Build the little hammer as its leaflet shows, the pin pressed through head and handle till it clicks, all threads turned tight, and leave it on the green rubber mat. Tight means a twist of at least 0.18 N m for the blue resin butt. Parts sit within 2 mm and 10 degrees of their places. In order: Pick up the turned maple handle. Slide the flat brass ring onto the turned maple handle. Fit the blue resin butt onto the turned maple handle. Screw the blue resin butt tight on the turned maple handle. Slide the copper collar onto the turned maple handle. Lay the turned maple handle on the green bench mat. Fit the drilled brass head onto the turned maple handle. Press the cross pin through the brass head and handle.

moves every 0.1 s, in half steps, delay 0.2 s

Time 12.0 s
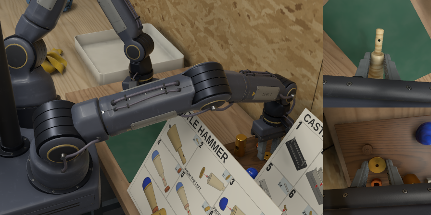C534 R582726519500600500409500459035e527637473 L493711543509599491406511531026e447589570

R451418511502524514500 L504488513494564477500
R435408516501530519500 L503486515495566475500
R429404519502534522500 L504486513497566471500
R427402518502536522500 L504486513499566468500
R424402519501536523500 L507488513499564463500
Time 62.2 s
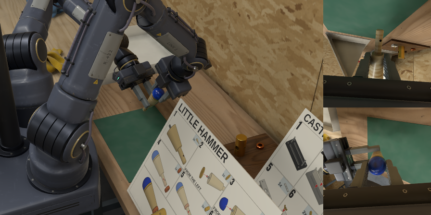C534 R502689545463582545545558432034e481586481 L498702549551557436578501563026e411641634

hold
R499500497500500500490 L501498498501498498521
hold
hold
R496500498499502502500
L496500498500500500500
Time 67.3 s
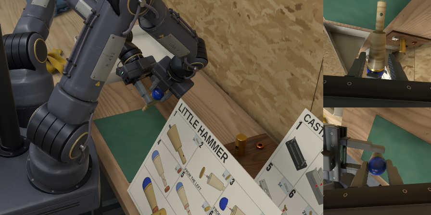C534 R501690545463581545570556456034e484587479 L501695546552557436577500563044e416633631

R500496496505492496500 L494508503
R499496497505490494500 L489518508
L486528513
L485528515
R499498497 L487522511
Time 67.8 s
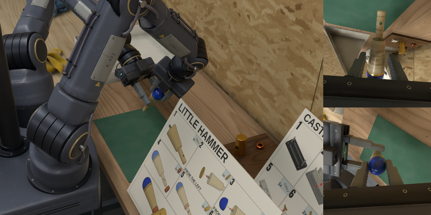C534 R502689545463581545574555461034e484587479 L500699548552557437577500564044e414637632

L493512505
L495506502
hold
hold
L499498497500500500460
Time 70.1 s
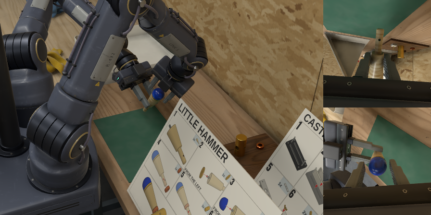C534 R502689545463582545574555461048e484587479 L498702550552557437577500563026e411640633

R505490491
R510478485
R523470478498492499500
R535468473497480496492 L499498497497496505500
R556486471496456491500 L501500498480478526500
R576510472494432486500 L501500498462458548500
R590532475491414482500 L500498500452448556500
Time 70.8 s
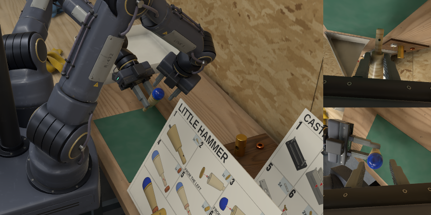C534 R508683540461583540579553468047e485587478 L498702549552557437575504566026e412638633

R598542477492404480500 L498498499451446558500
R604548478496396478500 L496498498449446559500
R606546479501398476500 L497498496450446557500
R607544481506400476500 L499498497452446556500
R608544484510398476500 L499498497451446558500
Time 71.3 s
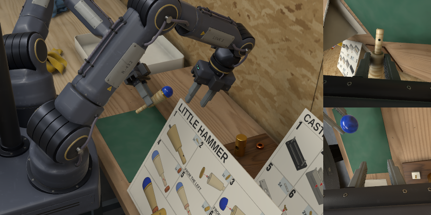C534 R533693534460592499585537538040e502605493 L498702550552557436520564574026e414630630

R608546487513398480500 L499498497451448558500
R608544491516400482500 L498498499451448558500
R607546493522400484500 L498498499451446558500
R602546495523400487500 L499498497452446556500
R586554495523400491500 L499498497450446557500
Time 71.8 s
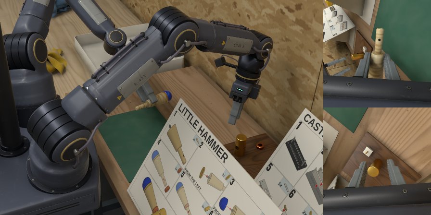C534 R562705531487598485524518596040e512620496 L498702550552558437449580532026e417625627

R561558500522410493500 L499498497450448557500
R533554502520428497500 L498498499451446560500
R512540502514452498500 L499498497451446558500
R502520501507476499500 L498498499451446558500e505490494
L498498499453448555500
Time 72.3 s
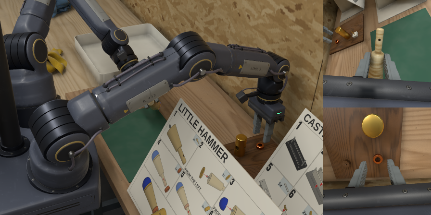C534 R579719530499600498449501586040e520631489 L498702550552558437415540466026e419621625

R497498501 L498498499472468533500
hold
L498498499499500502500
hold
hold
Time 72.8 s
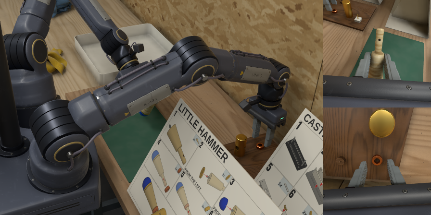C534 R579721530500600500444500583040e520631489 L498702550552557437423500436026e419620625

R499506497
R497512496
R497520496
R497524496
R497522496
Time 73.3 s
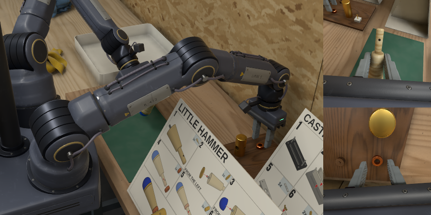C534 R579722530500600500444500583040e521632489 L498702550552557436423500437026e419619624

R496512498
R498504499
R498500499
hold
R498498499500500500460
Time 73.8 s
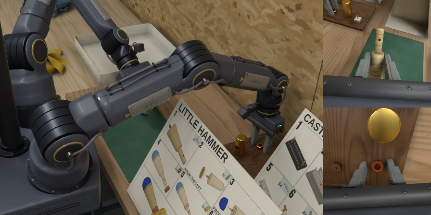C534 R579727530500600500444500583040e521634490 L498702550552557436423500437026e419619624

hold
hold
hold
hold
hold
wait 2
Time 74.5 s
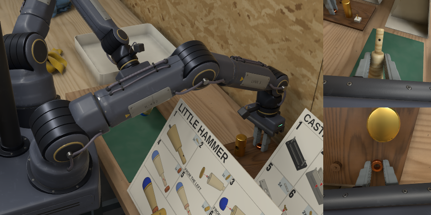C534 R579727530500600500444500583023e521634490 L498702550552557436423500437026e419619624

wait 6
R496488498
R493476501
R478460504506498501500
R457450509510494503500
R435438516514490507500
R415434523519488510500
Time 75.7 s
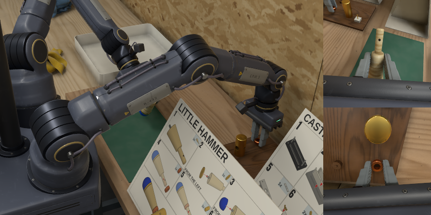C534 R575720531499600504442496582023e519626487 L498702550552557436422500437026e419619624

R406432525521486511500
R403432526521486511500
R401434525521486511500
R399436520523486512500
R396436513522486514500
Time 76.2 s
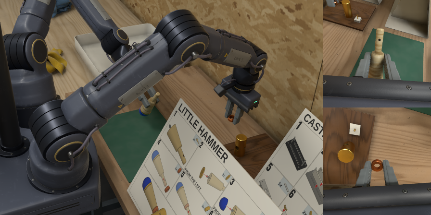C534 R551702538489597521434477572023e511607476 L498702550552557436422500437026e419619624

R394440508519486515500
R392442504519486515500
R394444501519486515500
R398446501519486515500
R405450500518486514500
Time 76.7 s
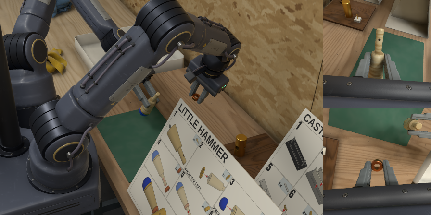C534 R524687541475590536430457557023e501596462 L498702550552557436422500437026e419619624

R428462500515490510500
R453474500510494507500
R476486499
R489494499
R496496500502500501500
